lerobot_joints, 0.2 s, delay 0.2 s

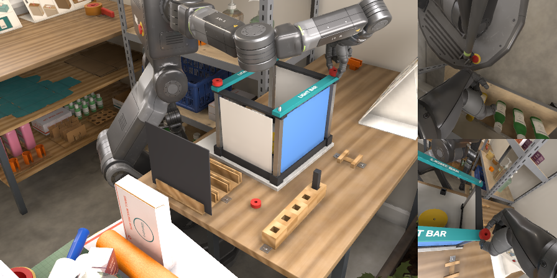R joints 87 79 -76 76 124 -100 -87, 374 -476 1070, 0 0 -100, 0 100 0, 14, tips 15 26 124, 15 68 125, 6 43 74, -10 40 66, -21 39 59. L joints -2 15 -70 29 -26 -22 3, 55 309 389, 14 72 -68, -8 69 72, 27, tips 15 -17 124, 15 -76 126, 7 -44 74, -10 -40 66, -21 -39 59. Torso joints 336. Base. Camera -322 -1467 1629, 24 79 -56, 95 -32 -5
{"right_j1.pos": 86.7, "right_j2.pos": 79.3, "right_j3.pos": -75.9, "right_j4.pos": 76.1, "right_j5.pos": 124.4, "right_j6.pos": -99.9, "right_j7.pos": -86.8, "right_grip.pos": 14, "right_thumb_x.pos": 15.2, "right_thumb_y.pos": 26.4, "right_thumb_z.pos": 123.9, "right_index_x.pos": 15.2, "right_index_y.pos": 67.5, "right_index_z.pos": 125.2, "right_middle_x.pos": 6.2, "right_middle_y.pos": 43.2, "right_middle_z.pos": 74.3, "right_ring_x.pos": -10.0, "right_ring_y.pos": 39.8, "right_ring_z.pos": 66.0, "right_little_x.pos": -20.9, "right_little_y.pos": 39.4, "right_little_z.pos": 59.2, "left_j1.pos": -2.0, "left_j2.pos": 14.8, "left_j3.pos": -69.9, "left_j4.pos": 29.3, "left_j5.pos": -25.6, "left_j6.pos": -22.1, "left_j7.pos": 3.0, "left_grip.pos": 28, "left_thumb_x.pos": 15.2, "left_thumb_y.pos": -17.4, "left_thumb_z.pos": 124.2, "left_index_x.pos": 15.4, "left_index_y.pos": -75.7, "left_index_z.pos": 125.5, "left_middle_x.pos": 6.6, "left_middle_y.pos": -43.5, "left_middle_z.pos": 73.6, "left_ring_x.pos": -10.0, "left_ring_y.pos": -40.4, "left_ring_z.pos": 65.9, "left_little_x.pos": -21.2, "left_little_y.pos": -38.9, "left_little_z.pos": 59.4, "t1.pos": 336.4, "forward.pos": 0.0, "left.pos": 0.0, "turn_left.pos": 0.0}

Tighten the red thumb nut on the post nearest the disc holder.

{"right_j1.pos": 85.5, "right_j2.pos": 83.8, "right_j3.pos": -75.5, "right_j4.pos": 81.4, "right_j5.pos": 124.5, "right_j6.pos": -91.2, "right_j7.pos": -76.2, "right_grip.pos": 0, "right_thumb_x.pos": 16.3, "right_thumb_y.pos": 38.7, "right_thumb_z.pos": 121.0, "right_index_x.pos": 16.7, "right_index_y.pos": 55.1, "right_index_z.pos": 121.8, "right_middle_x.pos": 6.2, "right_middle_y.pos": 43.3, "right_middle_z.pos": 69.1, "right_ring_x.pos": -9.9, "right_ring_y.pos": 40.0, "right_ring_z.pos": 60.8, "right_little_x.pos": -20.1, "right_little_y.pos": 39.5, "right_little_z.pos": 54.9, "left_j1.pos": -2.0, "left_j2.pos": 14.8, "left_j3.pos": -69.9, "left_j4.pos": 29.3, "left_j5.pos": -25.6, "left_j6.pos": -22.1, "left_j7.pos": 3.0, "left_grip.pos": 28, "left_thumb_x.pos": 15.3, "left_thumb_y.pos": -17.2, "left_thumb_z.pos": 124.2, "left_index_x.pos": 14.9, "left_index_y.pos": -75.0, "left_index_z.pos": 125.8, "left_middle_x.pos": 6.6, "left_middle_y.pos": -43.5, "left_middle_z.pos": 73.7, "left_ring_x.pos": -10.0, "left_ring_y.pos": -40.4, "left_ring_z.pos": 65.1, "left_little_x.pos": -20.9, "left_little_y.pos": -38.9, "left_little_z.pos": 59.5, "t1.pos": 336.4, "forward.pos": 0.0, "left.pos": 0.0, "turn_left.pos": 0.0}
